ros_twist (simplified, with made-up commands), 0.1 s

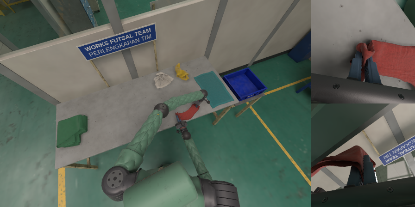R 683 -53 857, 90 43 3, -41 83 37, 4. L 833 -254 824, -13 9 -99, -80 59 16, 8. Base. Camera 151 -10 2160, 45 14 -88, 12 -99 -9

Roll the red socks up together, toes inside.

right_twist: {linear: {x: 0.001, y: 0.002, z: -0.014}, angular: {x: 0.00, y: 0.00, z: 0.00}}
right_gripper: {position: 0.000}
left_twist: {linear: {x: -0.017, y: -0.024, z: -0.001}, angular: {x: 0.01, y: 0.00, z: -0.34}}
left_gripper: {position: 0.008}
cmd_vel: {linear: {x: 0.000, y: 0.000}, angular: {z: 0.00}}
